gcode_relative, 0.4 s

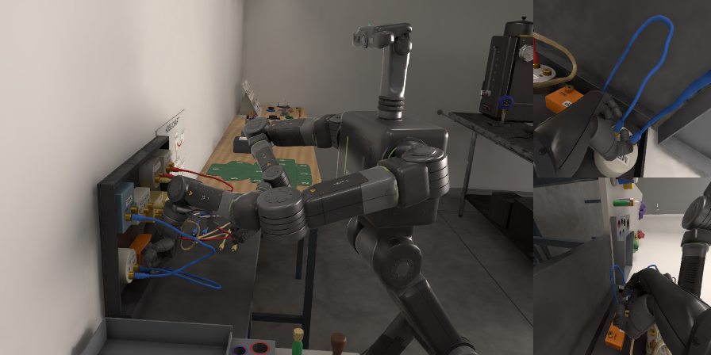R 388 -79 957, 77 -7 -64, 9 100 0, 6, tips 17 32 106, 18 62 108, 7 44 74, -10 40 66, -21 40 59. L 614 33 933, 67 50 -55, 17 62 77, 13, tips 18 -27 107, 17 -67 108, 6 -43 74, -10 -41 64, -21 -39 59. Base. Camera 586 1120 1513, -23 -93 -29, -97 22 4

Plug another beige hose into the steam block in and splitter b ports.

T1 G91 G1 X-2.9 Y1.1 Z-2.5 A-0.1 B0.5 C2.8 S6.3
T2 G91 G1 X-53.9 Y-14.5 Z21.6 A-9.8 B0.1 C-0.7 S12.4
T2 M100 (ring) 0.0 1.0 1.5
T2 M100 (little) -0.5 0.0 0.9
